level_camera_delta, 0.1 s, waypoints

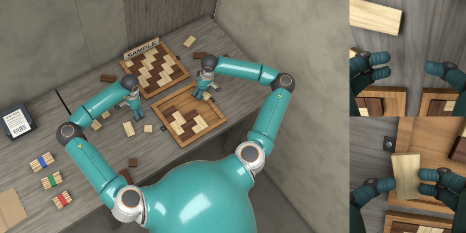R 198 1371 851, 1 100 1, -65 1 -76, 28, tips 0 -24 130, 12 21 131, -12 21 131. L -114 1382 751, 0 100 0, -56 0 83, 44, tips 0 31 130, 12 -30 131, -12 -30 131. Base. Camera 1423, 4 88 47, 100 -5 0

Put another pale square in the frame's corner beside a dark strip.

R430503456499510501486t500505498i500496498m500496499 L408502499500500500501t500500500i500501500m500501500 B500500500
